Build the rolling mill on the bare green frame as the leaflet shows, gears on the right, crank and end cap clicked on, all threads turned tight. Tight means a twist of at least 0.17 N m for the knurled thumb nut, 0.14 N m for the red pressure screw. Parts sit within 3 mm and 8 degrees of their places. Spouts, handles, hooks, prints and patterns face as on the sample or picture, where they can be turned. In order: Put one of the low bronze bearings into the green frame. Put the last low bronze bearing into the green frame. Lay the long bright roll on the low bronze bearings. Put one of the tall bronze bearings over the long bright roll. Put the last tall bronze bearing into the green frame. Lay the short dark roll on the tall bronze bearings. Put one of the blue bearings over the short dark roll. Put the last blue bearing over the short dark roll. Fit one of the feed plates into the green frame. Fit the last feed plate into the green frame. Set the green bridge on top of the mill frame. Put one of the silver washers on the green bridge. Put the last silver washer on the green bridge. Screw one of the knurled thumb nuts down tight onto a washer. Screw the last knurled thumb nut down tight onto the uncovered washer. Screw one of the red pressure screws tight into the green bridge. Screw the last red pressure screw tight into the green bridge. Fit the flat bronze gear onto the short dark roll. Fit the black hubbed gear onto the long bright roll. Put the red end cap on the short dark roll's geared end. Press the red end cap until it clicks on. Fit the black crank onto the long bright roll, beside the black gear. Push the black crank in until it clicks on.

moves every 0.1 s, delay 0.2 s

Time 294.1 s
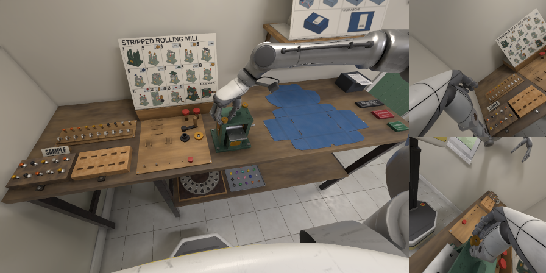C551 R521608356499600500405499469022t515532635i525570636m507569636r489544570e617534324 L360540305500600500516500401104t509510633i525388635m506387635r489387631e347547215 E491551

R502500498500513499500t502523492i498490496m499490495r500500498
R502500499500517500500t505541482i497482493m499482491r500500497
R501499499500520500500t506547475i497478491m499478488r500500497
R501499499500520500500t506545475r500500497
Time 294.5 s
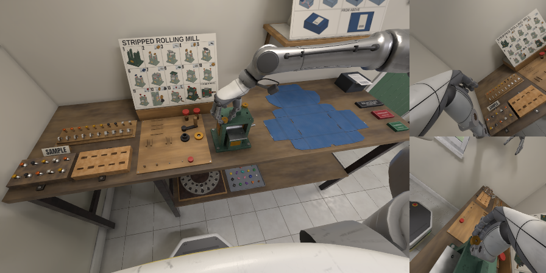C551 R521608356501600500401500484017t516534634i525567635m506567635r489544570e619533323 L360540305500600500516500401104t509510633i525388635m506387635r489387631e348547215 E491551

R501499498500520500500t506545475i495478491m498477488r500500497
R501499498501520500500t506544476i494480492r500500497e506496494
R501499498501520500500t506542478i494481492m496477489r500501497
R501499499500520501500t505539480i496483493m496480490r500501497
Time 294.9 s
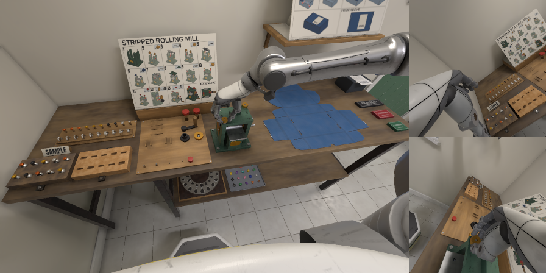C551 R521608356501600499401501511015t516536634i527566635m510568635r489544566e622531320 L360540305500600500516500401104t509510633i525388635m506387635r489387631e347547215 E491551

R501500499500520501500t505535483i496485494m496482491r500501497
R501500500500521500500t504532486i497487495m497483492r500501497
R501499500501521500500t504530487i497489496m497482492
R502499502501521500500t504531487i498489496m498480491r500501499
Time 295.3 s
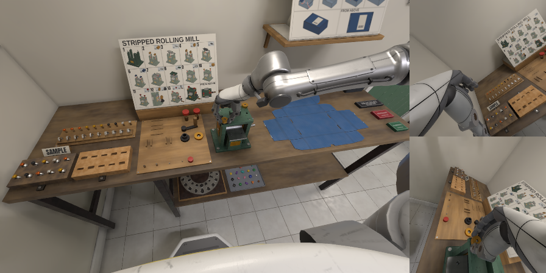C551 R521608356500600499407500537015t516536634i526564634m508569635r489545562e624533318 L360540305500600500516500401104t509510633i525388635m506387635r489387631e347548215 E491551

R502499502500521500500t504532486r500501499
R502499502500519500500t504533485i497489496m499479490e499508503
Rt504533485
Rt504533485
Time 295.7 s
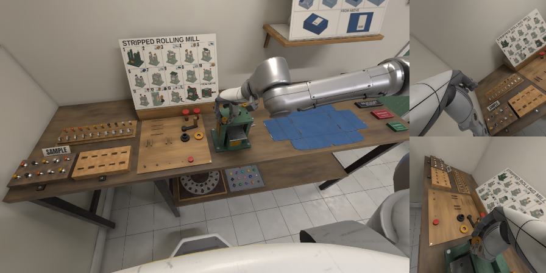C551 R521608356500600499421500562015t516535634i526563634m508569635r489546560e626538318 L360540305500600500516500401104t509510633i525388635m506387635r489387631e348547216 E491551

Rt504533485
Rt504533485i498490496
R502500499500500500500t504533485
Rt504533485
Rt504533486
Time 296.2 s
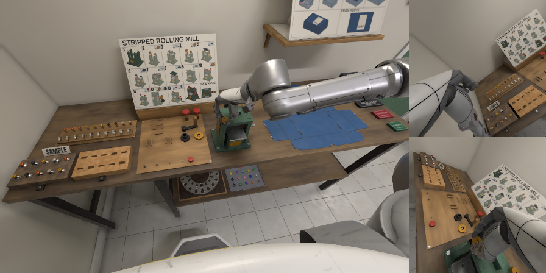C551 R521608355500600500425500566015t516536634i526563634m508569635r489546560e626539318 L360540305500600500516500401104t509510633i525388635m506387635r489387631e348547216 E491551

R502499500t504532486m497478490
R501499499500500500500t504532486
Rt504532486i498491497
Rt504531486i498492497
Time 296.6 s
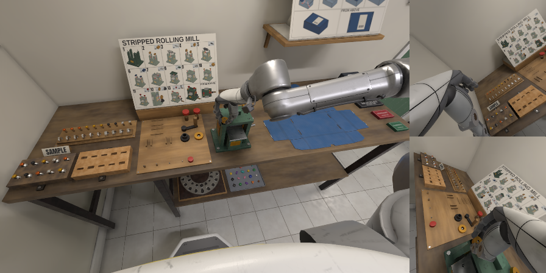C551 R521608355499600500425500566013t516536633i526562634m507570636r489546560e626539318 L360540305500600500516500401104t509510633i525388635m506387635r489387631e348547215 E491551

Rt504531486
Rt503527489i498493497m500481491
Rt501512496i499497499m500492497
Rt500499500i501500500m500500501
Ri500501500m500501500
hold
Rt500501500i500501500m500501500
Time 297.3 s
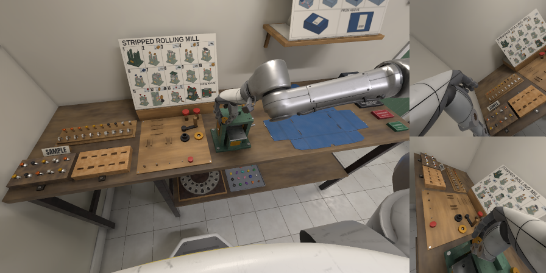C551 R520607355499600500425499566015t516535634i526563634m505570636r489546560e626539318 L360540305500600500516500401104t509510633i525388635m506387635r489387631e347547215 E491551

Rt500499500i500502500m500502500
Rt499494499i500507500m500506499r500499502
Rt499493499i500509500m501504499r500499506
Rt499495500i500507501m501501500r500499506
Ri500503501m501498500r500499506
